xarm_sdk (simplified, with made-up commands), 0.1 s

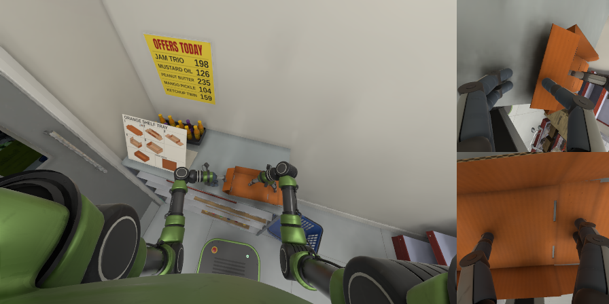R 482 -130 15, 1 -1 -100, -5 -100 1, 126, tips 0 -75 145, 12 74 147, -12 74 147. L 463 112 45, 25 -56 -79, 12 -79 60, 46, tips 0 23 145, 12 -40 147, -12 -40 147. Base. Camera 101 13 862, 57 9 -81, 16 -99 0
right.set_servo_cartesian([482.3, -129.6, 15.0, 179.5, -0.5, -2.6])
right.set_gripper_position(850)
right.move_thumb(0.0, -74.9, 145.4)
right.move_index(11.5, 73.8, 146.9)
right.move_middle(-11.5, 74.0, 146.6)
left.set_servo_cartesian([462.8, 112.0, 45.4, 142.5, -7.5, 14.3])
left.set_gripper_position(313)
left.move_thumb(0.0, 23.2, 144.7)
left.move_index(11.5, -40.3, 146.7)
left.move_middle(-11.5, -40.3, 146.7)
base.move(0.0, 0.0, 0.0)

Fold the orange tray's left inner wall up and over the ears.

right.set_servo_cartesian([479.9, -129.9, 5.6, 178.5, 0.1, -2.6])
right.set_gripper_position(788)
right.move_thumb(0.0, -72.2, 146.7)
right.move_index(11.5, 71.1, 148.2)
right.move_middle(-11.5, 69.9, 148.0)
left.set_servo_cartesian([455.9, 98.7, 51.6, 134.0, -12.3, 13.5])
left.set_gripper_position(266)
left.move_thumb(0.0, 20.2, 145.8)
left.move_index(11.5, -35.3, 146.7)
left.move_middle(-11.5, -35.3, 146.7)
base.move(0.0, 0.1, 0.0)
